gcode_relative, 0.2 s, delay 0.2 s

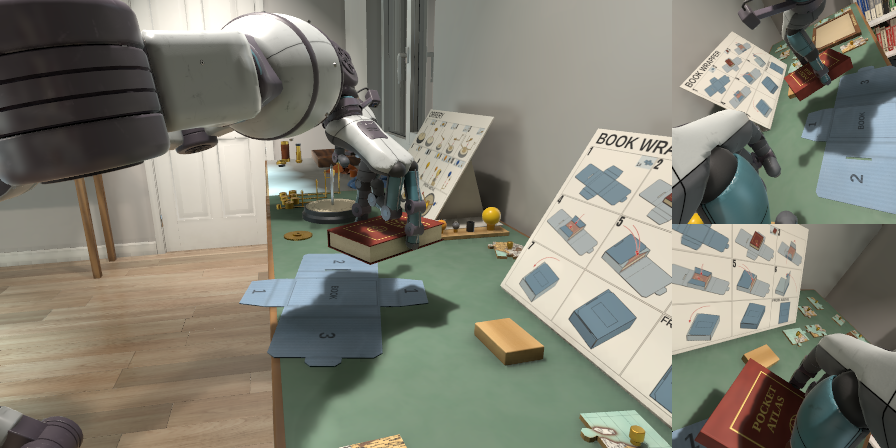R 821 4 938, 1 1 -100, 59 -81 0, 64, tips 22 1 154, 21 114 155, 9 56 79. L 790 319 974, 0 0 -100, -58 81 0, 26, tips 24 -26 133, 25 -90 135, 8 -54 93. Base. Camera 749 -667 1145, 0 96 -28, 100 -1 -3

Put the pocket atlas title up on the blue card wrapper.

T1 G91 G1 X-17.8 Y14.3 Z-6.4 A0.0 B-0.3 C-8.4 S48.5
T2 G91 G1 X0.0 Y0.0 Z0.0 A0.0 B0.0 C0.0 S26.0
